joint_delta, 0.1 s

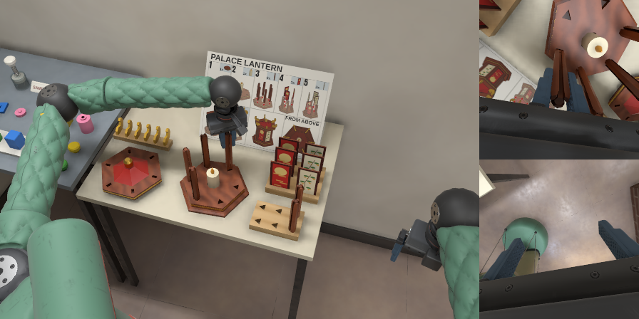R joints 15 113 6 118 119 -97 28, 510 -537 340, 0 0 -100, 0 -100 0, 110. L joints 94 36 -82 105 95 -99 -62, 739 77 164, 0 0 -100, -74 67 0, 20. Torso joints 467. Base. Camera -48 -439 1236, 54 33 -78, 50 -87 -2

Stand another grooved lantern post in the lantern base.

R499503504497504498498500 L507501491500504506499480 T495 B500500500
